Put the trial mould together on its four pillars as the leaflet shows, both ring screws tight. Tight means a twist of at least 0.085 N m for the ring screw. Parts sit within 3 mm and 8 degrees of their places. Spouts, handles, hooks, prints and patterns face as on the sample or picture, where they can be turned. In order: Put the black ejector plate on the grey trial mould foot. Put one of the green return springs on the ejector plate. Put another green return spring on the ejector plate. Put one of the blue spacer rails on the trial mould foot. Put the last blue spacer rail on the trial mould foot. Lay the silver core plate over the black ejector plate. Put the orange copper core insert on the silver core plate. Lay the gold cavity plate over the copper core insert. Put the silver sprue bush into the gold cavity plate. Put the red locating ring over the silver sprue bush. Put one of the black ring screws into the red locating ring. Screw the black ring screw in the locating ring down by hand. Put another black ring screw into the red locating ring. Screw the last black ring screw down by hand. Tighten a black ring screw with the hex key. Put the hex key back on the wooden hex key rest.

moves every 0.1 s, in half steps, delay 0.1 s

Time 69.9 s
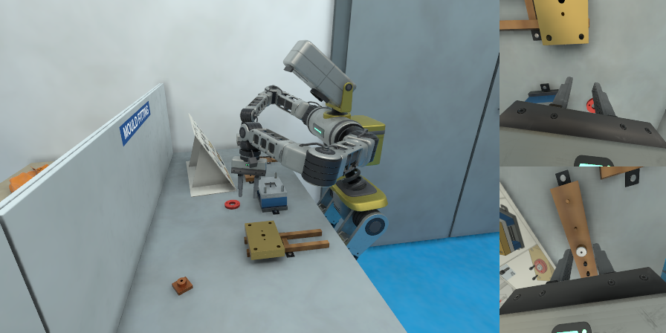C522 R497623579499600500599501513039e530556642 L494613466491599488401493515038e543566416

L446510408490518503500
L446510408489518505500
L444510407489518505500e513498492
L445510405490518503500
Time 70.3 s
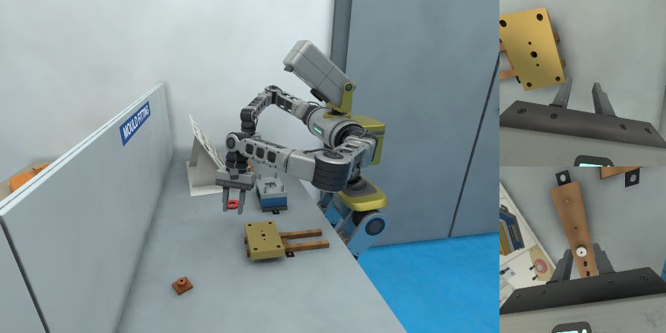C522 R497623579499600500599501513039e530556642 L482616446487598483405493529038e547568413

L444508407490518503500
L446510408490518503500
L446510410488516502500
L444510409488516502500
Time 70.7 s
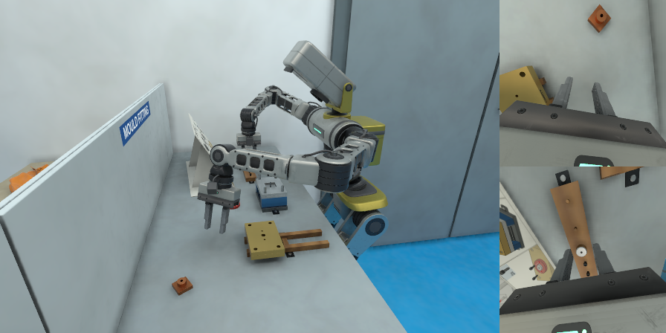C522 R497623579499600500599501513039e530556642 L471618425483596477409494542038e548568412

L444510409488518502500
L446512412490518503500
L449520418490516503500
L455526431490514503500
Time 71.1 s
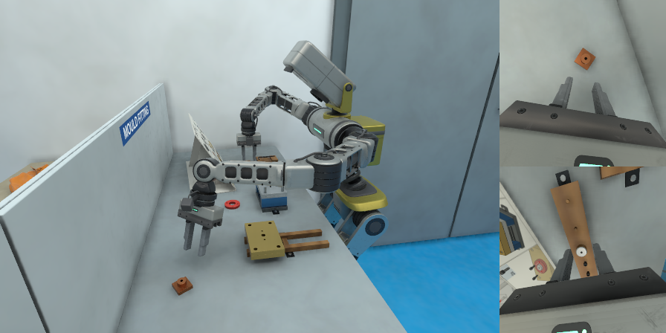C522 R497623579499600500599501513039e530556642 L459620405479594472415497553038e543570416

L473528460492510501500
L488524488496506501500
L494516501498504502500
L496510501
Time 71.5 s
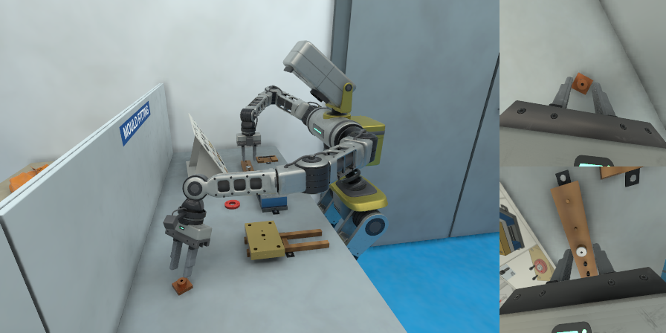C522 R497623579499600500599501513039e530556642 L453626395476592468419500559038e538573420

L498506502
hold
hold
L500500500
hold
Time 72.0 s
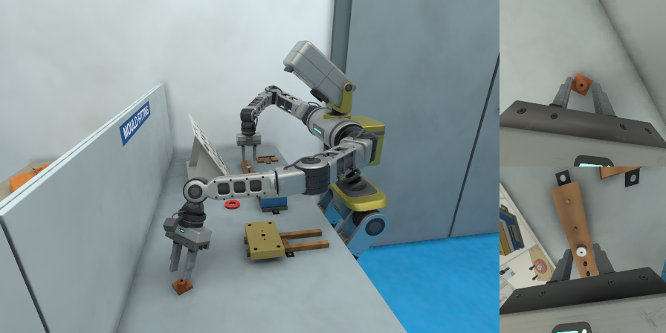C522 R497623579500600500599500513039e530556642 L453627395476592468420500560038e538574420

hold
L500510500498502500500
L498520500
L498526498
L498524500
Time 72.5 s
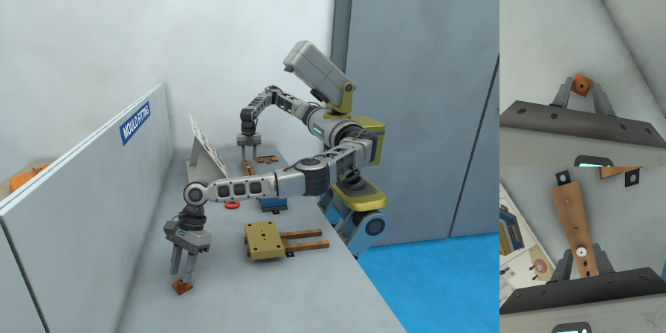C522 R497623579500600500599500513039e530556642 L452630395476591467420501561038e538574420

L500520500
L500516500
L500510500
hold
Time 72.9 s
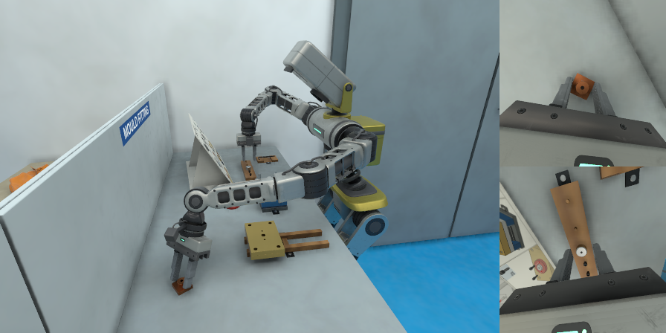C522 R497623579499600500599500513039e530556642 L452634394476591467420501561038e537576421

hold
L500500500500500500462
hold
hold
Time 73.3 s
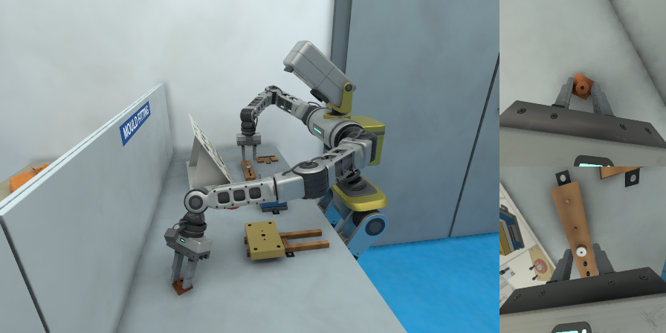C522 R497623579500600500599500513039e530556642 L452635394476591467420501561022e537577421

hold
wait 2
L502482502500498500500
L505464511500494500500
L519456539500486500500
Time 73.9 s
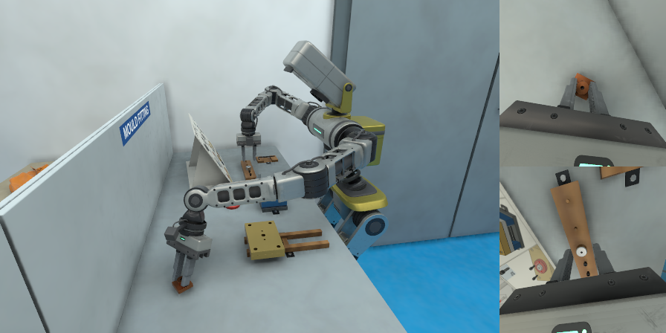C522 R497623579500600500599500513039e530556642 L453632395476591467420501560023e537576421

L533460567498480500500
L542466587500478500500
L545474595500476500500
L547478599500476498500
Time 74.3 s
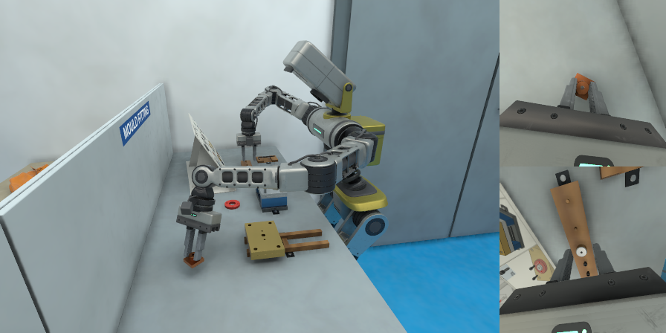C522 R497623579500600500599500513039e530556642 L460624410481591464412500548023e541571417

L547480599500476498500
L547478599502474500500e486482512
L548478602502474500500
L548478602500476500500
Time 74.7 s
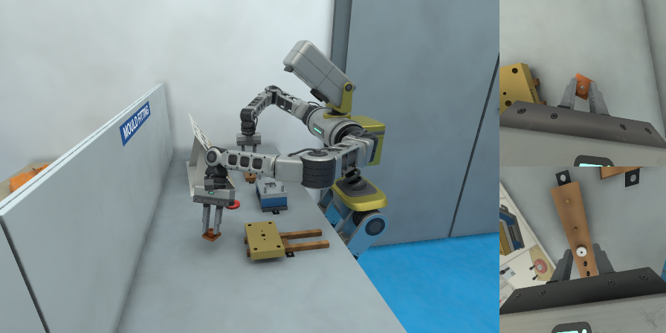C522 R497623579500600500599500513039e530556642 L470620431488591461405500530023e540568418

L546480601500476500500
L546478603500476500500e471468534
L548478604500476498500e470446544
L548478602500474498500e470436552
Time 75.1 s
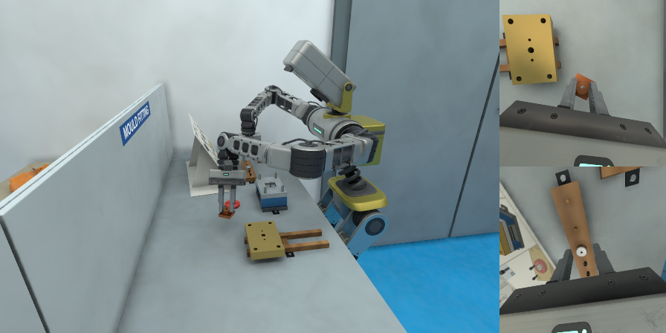C522 R497623579500600500599500513039e530556642 L480616453495591459401500513023e535564424

L549480600502474498500e474432559
L553478598502476500500e479432562
L559480597500476500500e479452562
L564482592500474500500e484460558
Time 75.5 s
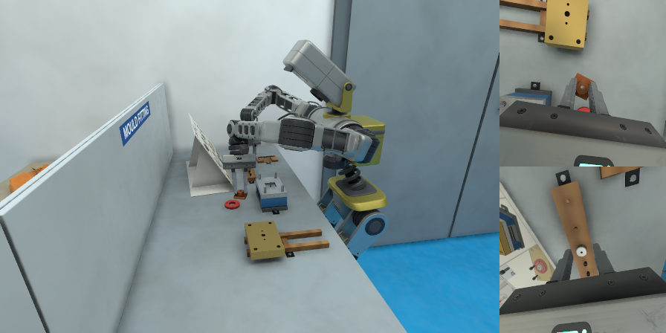C522 R497623579499600500599500513039e530556642 L491611475502591459400500495023e529550436

L568482588500474498500e490458559
L573484585502476498500e490466557
L575486583502476500500e491476551
L572496575502476500500
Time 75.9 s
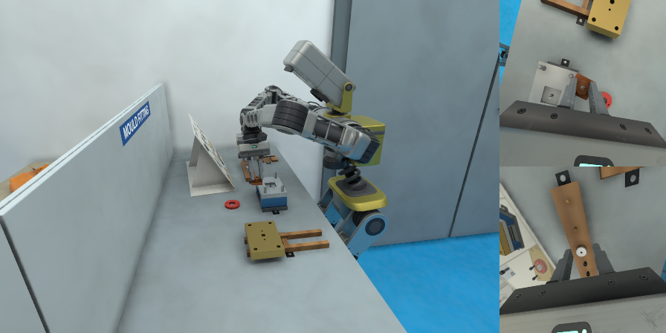C522 R497623579500600500599500513039e530556642 L507608493510591460403501476023e527542448

L566506566500480500500
L541516542500486500500
L516522516500492498500
L502518502502496498500
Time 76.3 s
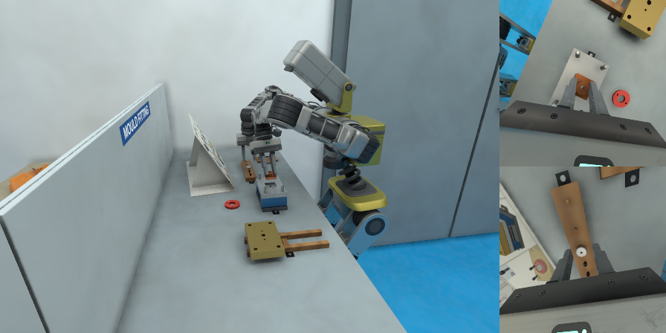C522 R497623579500600500599500513039e530556642 L518610505515591462407500464023e524540457

L500512502
hold
L500502500
hold
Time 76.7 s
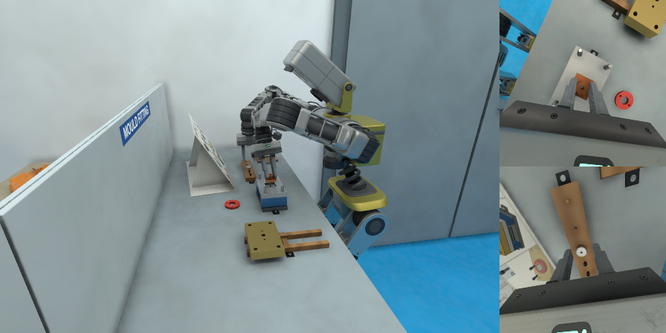C522 R497623579500600500599500513039e530556642 L518612505516591463407501463023e523542458

hold
hold
L500502500498498500500
L500508500
L500512500500498502500
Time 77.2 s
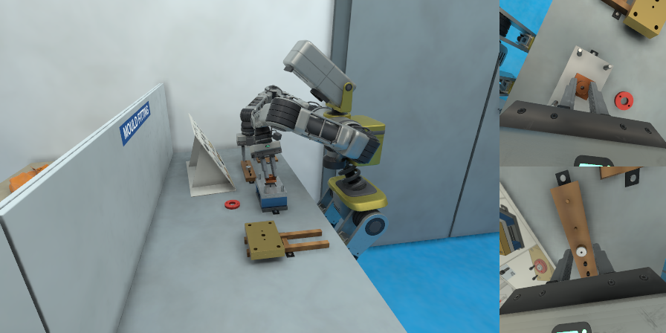C522 R497623579500600500599500513039e530556642 L518613505516591462407501462023e523542458

L500512500
L500510500
L500512500
L500512500
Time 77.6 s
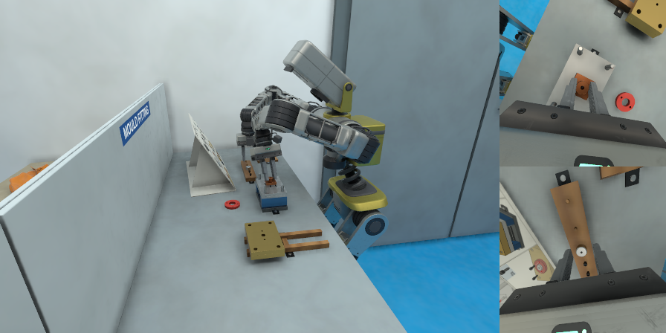C522 R497623579500600500599500513039e530556642 L518615505516591463408500462023e523543458

L500512500
L500512500
L500512500
L500512500
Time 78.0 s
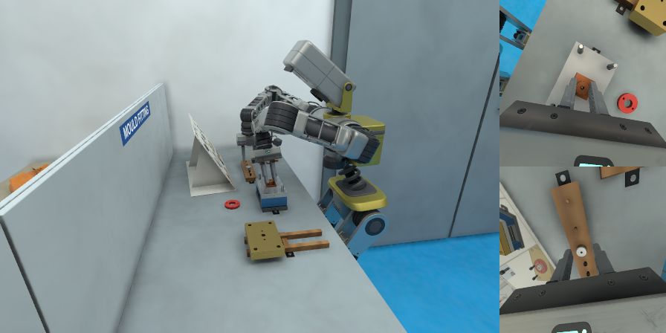C522 R497623579499600500599500513039e530556642 L518618505516591462408500462023e522544458

L500512500
L500518500
L500524500
L500528500
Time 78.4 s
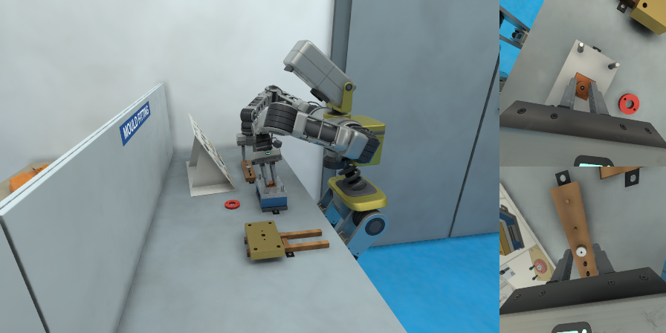C522 R497623579499600500599501513039e530556642 L518620505516591462408500462023e521545459

L500532500
L500534500
hold
hold
L500524500502500500500
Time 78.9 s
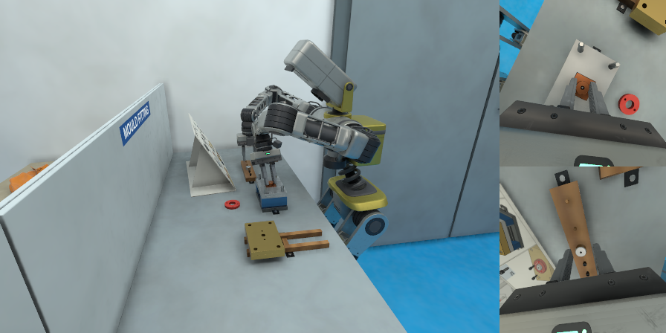C522 R497623579499600500599501513039e530556642 L518620505516591461408500462023e521546459

L500516500
L500508500500500500500
L500502500500498500510
L500500500500498500508
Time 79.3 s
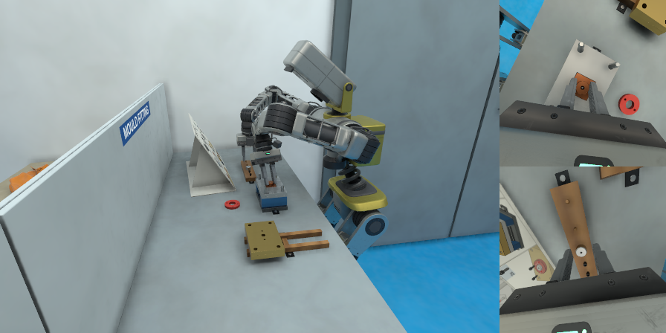C522 R497623579499600500599500513039e530556642 L518620505516591461408500461023e521546459

hold
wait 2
L500500500
L500498500
L500482500
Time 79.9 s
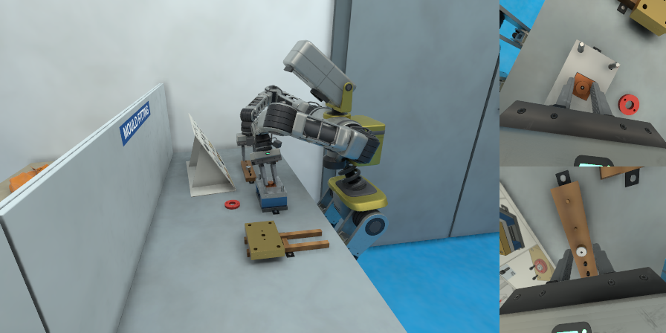C522 R497623579499600500599501513039e530556642 L518620505516591461408500461031e521546459

R500502498 L499464496
R497504492500498498500 L497452477506504501500e523470467
R494506483 L492452454512508502500
R495506481 L488474428514508502500
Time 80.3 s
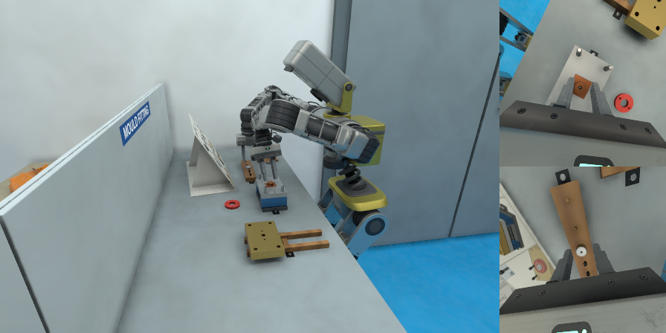C522 R497624579500600500599500513039e529556642 L518613503516591463408500462031e524542456

R494506485 L487500407514510502540
R495506491 L486512397516510502540
R499502494 L484512397516510504540
L484512397514510504539
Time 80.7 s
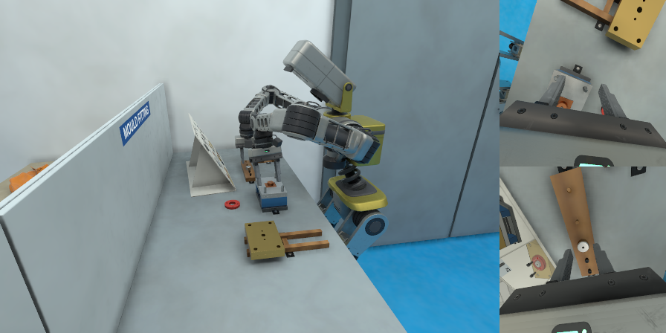C522 R496625575501600500599499513039e526555639 L515611484511596473405502469071e534543433

L486512397514510504500e579534414
R500502500 L486514397516510504500e586534423
L484512397516508504500
L482512399516508504500
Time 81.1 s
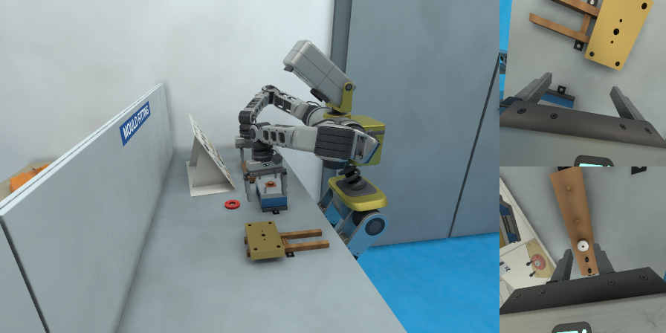C522 R496625575500600500599500513039e525555639 L512614462507598484403503476110e551551414

L484514401514510504500
L487520407513510506500
L489526422511508506500
L493530453510506503500
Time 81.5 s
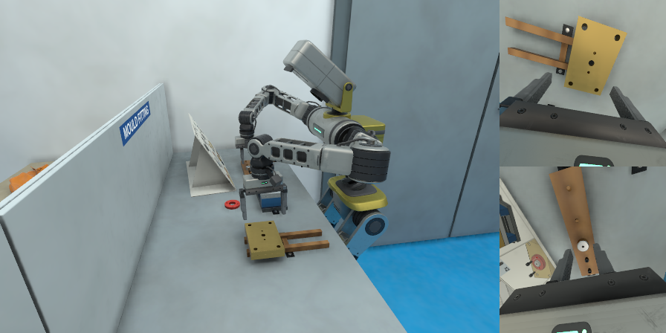C522 R496625575500600500599500513039e525555639 L508617440502600495401502483110e568560404

L497530481506504503500
L499520496
L500508500
L500502502500500500500
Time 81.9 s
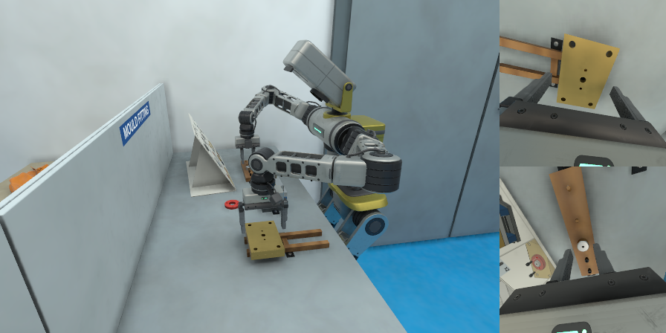C522 R496625575500600500599500513039e525555639 L507623434500600500401500486110e572564402

hold
L500500500
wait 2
L498514500
L498528500
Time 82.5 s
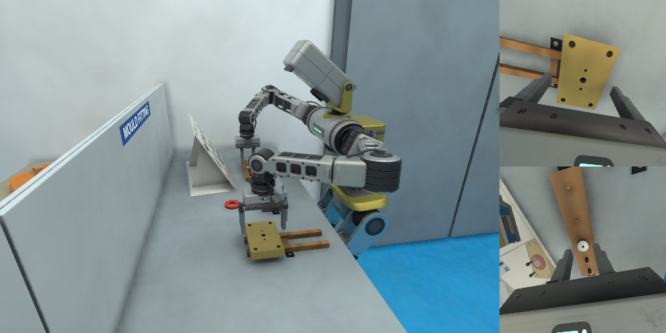C522 R496625575500600500599500513039e525555639 L507623434500600500401500486110e572564402

L500534500500502500500
L500532502
L500528500
L500524500e496500501
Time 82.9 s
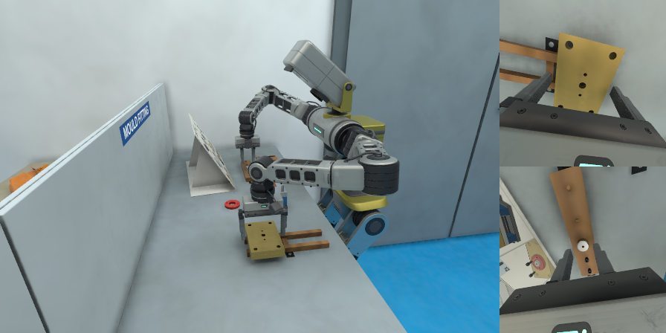C522 R496625575500600500599500513039e525555639 L507629434500600500401500487110e571566402

L500516500e500496500
hold
hold
L500500500500500500460
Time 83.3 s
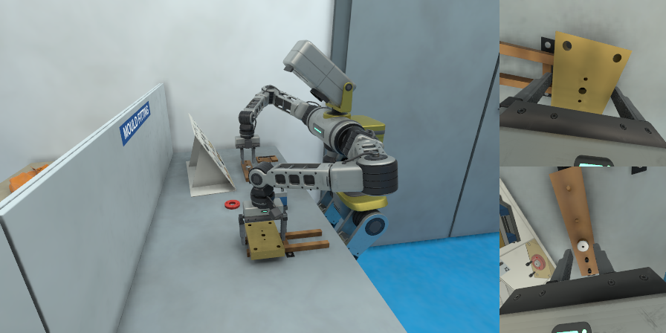C522 R496625575500600500599500513039e525555639 L507633434500600500401500487110e571566402

L500500500500500500460
L500500500500500500460
L500500500500500500490
L500500500500500500490
L500500500500500500490
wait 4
L500482500
L500462502
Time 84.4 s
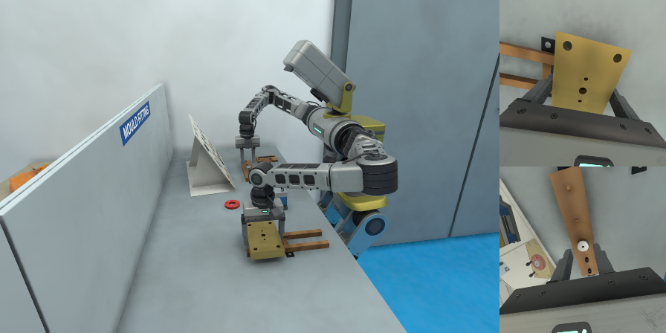C522 R496625575500600500599500513039e525555639 L507633434500600500401500487096e571566402

L498432514
L502408529
L505412547
L509430566
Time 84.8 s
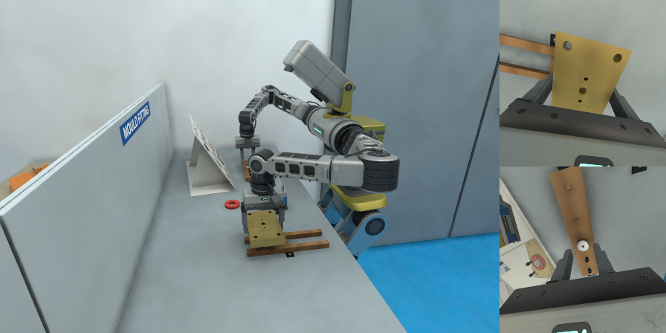C522 R496625575500600500599500513039e525555639 L507621437500600500401500487096e571563403

L511452582e468466516
L514468591e461464521
L515480595e454466526
R500500500 L515484595e449470529
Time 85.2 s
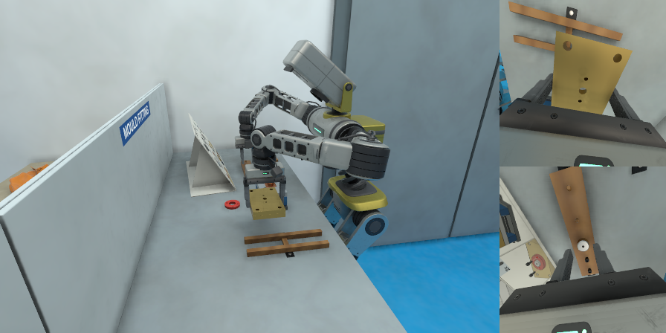C522 R496625575500600500599500513039e525555639 L510611453500600500401500487096e564556406

L513486595e444470537
L513486595e444468543
L513486595e443468549
L515486597e442468554
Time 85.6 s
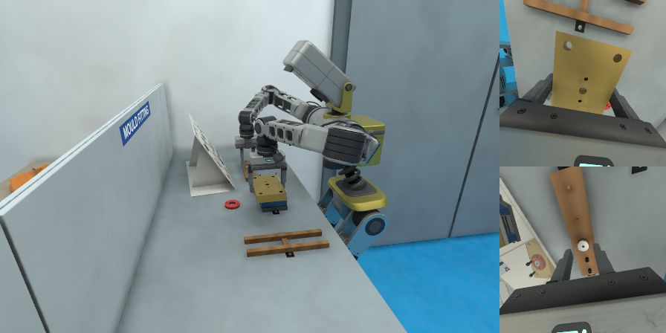C522 R495625575500600500599499513039e525555639 L513609474500600500401500487096e552550414

L515486597e443468563
L513488595e446470567
L512496589e450476568
L510506576e457484563
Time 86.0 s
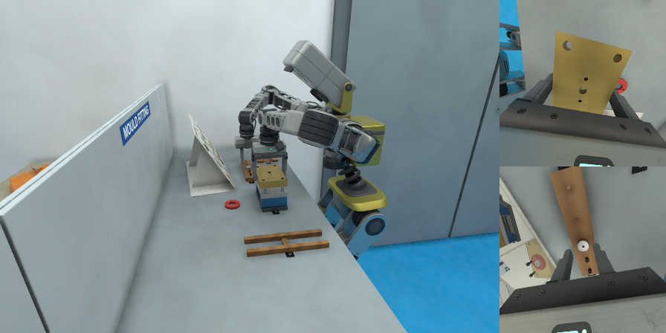C522 R495625575500600500599500513039e525555639 L516607495500600499401500487096e539543427

L505514547e472496541
L501518518e486506516
L500514502e496506501
L500506500e498502500
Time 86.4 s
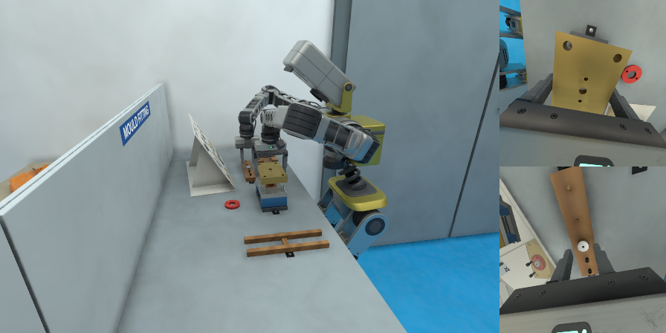C522 R495625575500600500599500513039e525555639 L518611506500600500401500487096e533542437

hold
L498496500
hold
hold
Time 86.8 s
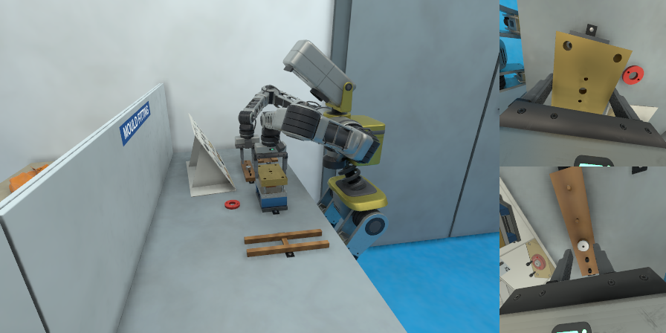C522 R495625575500600500599500513039e525555639 L518612506500600500401500487096e532543437

hold
R502510500 L502498500
R502520500 L502502502500498502500
R502524500 L502506502
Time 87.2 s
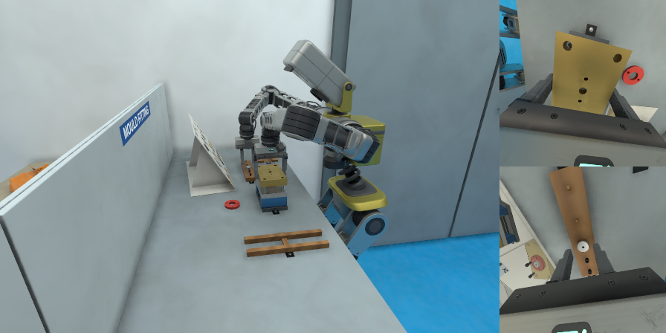C522 R496627575500600500599500513039e525555639 L517613506500600500401500487096e532543437

R502524500 L502506502
R502522500 L502506500
R502518500 L502506500
R500510500 L500508500
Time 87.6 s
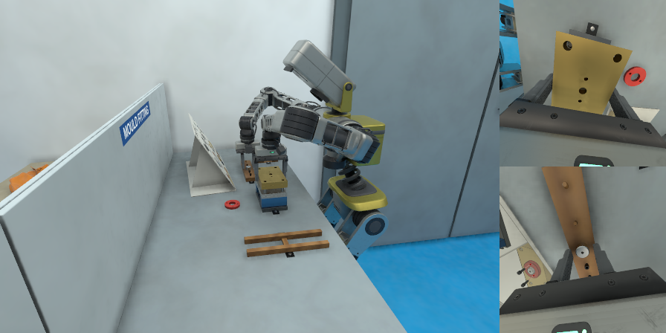C522 R496632575500600500599499514039e524557638 L518615506499600500401499486096e531544437

R500504500498500500461 L500506500
L500506500
L500506500
L500506500
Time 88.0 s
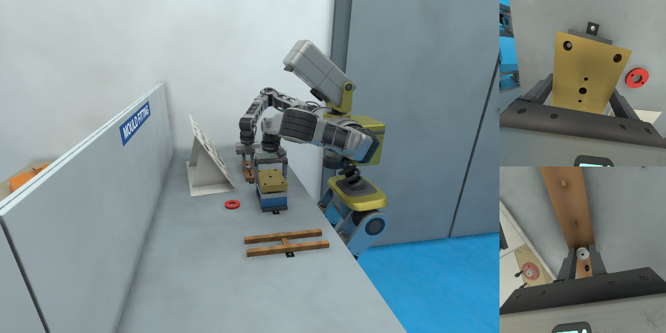C522 R496633575501600500599499514024e524558639 L518618506499600500401499486096e530545437

L500506500
L500506500
L500504500
hold
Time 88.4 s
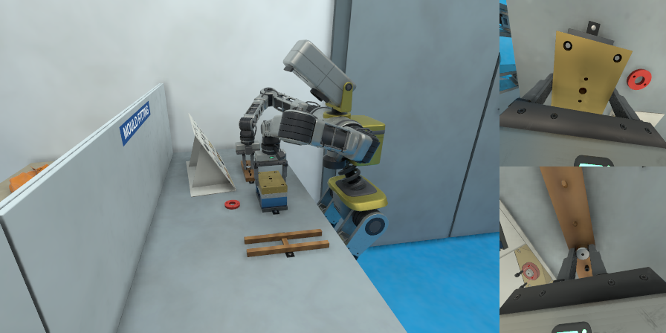C522 R496632575501600500599499514024e524558639 L518620506500600500401500486096e530546438

hold
L500498500
L502500500500500500510
L502500500500498500508
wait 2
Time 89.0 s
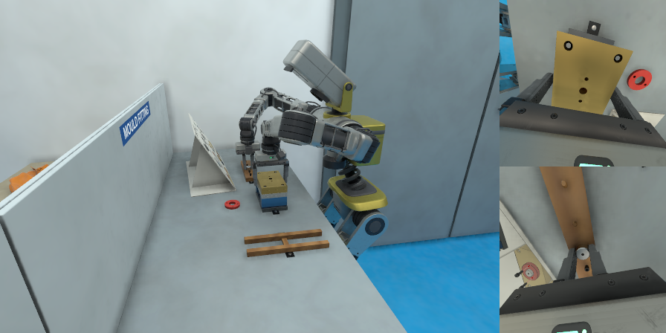C522 R496633575501600500599499514024e524558639 L518620506500600500401500486104e530546438

L500496500
L500482500
L498466498
L499452492500490500500
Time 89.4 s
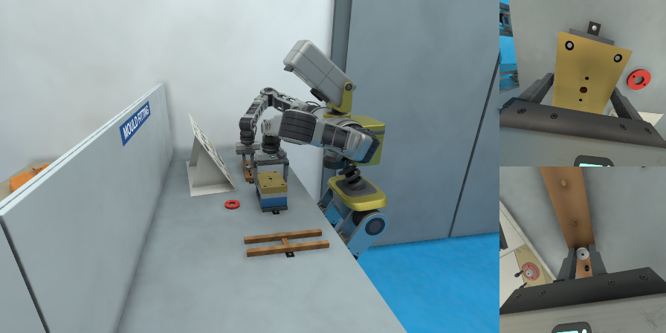C522 R496633575501600500599499514024e524558639 L518618506500600500401500485104e530545437

R500496500 L499446482500478500500e529470484
R500480500 L495460463500472500500
R502460498 L492480444500468500472
R504438484e505470495 L491494434500464500500
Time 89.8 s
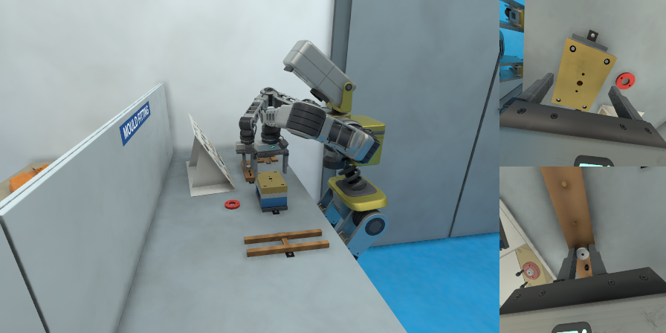C522 R496631575501600499599499513024e525558639 L517608502500600500404500472104e536541433

R511422467e495458479 L491498432500464500500
R519432438e477456460 L491498432500466500500
R526452415e462456440 L491498434498466500500
R530468401e456458425 L489500434498464500500
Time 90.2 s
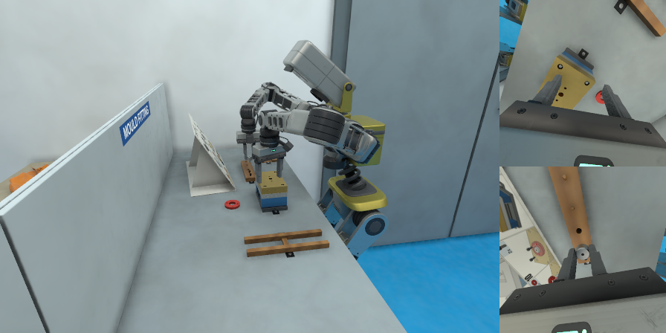C522 R498617568500600499599500514024e523550634 L515607487500600500415500448076e545543422

R533476398e456462413 L489500434500464500500
R533478398e462466412 L491498432500466500500
R532478400e468470409 L491498432500466500500
R532478400e475472406 L491500434500466500500
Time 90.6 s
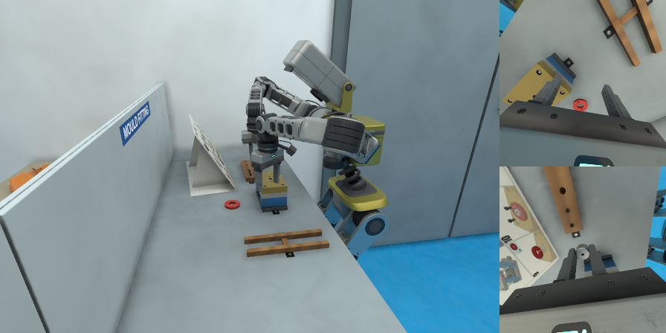C522 R505611546501600500599499514024e514541616 L513607473500600500432500427076e555546414

R533478398e481474402 L491502436498466500500
R533478398e490478402 L491512438498464500500
R530480399e497482403 L492524442500464500500
R529488405 L494540455500466500500
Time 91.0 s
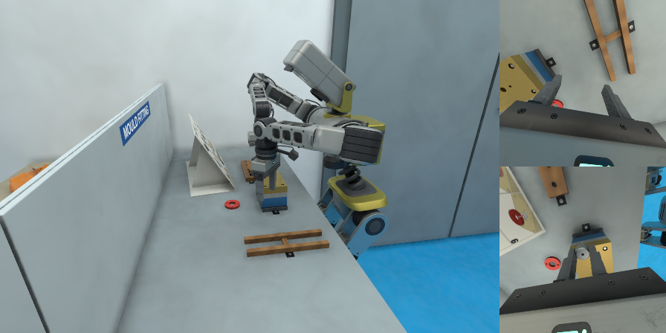C522 R512606524501600500599499514024e510536594 L511608459500600500453500412076e563550408

R526500419 L496552469500468502500
R515514452 L498546484498474500500
R505522480 L499530494498484500500
R500518498498500500500 L498516502500492500500
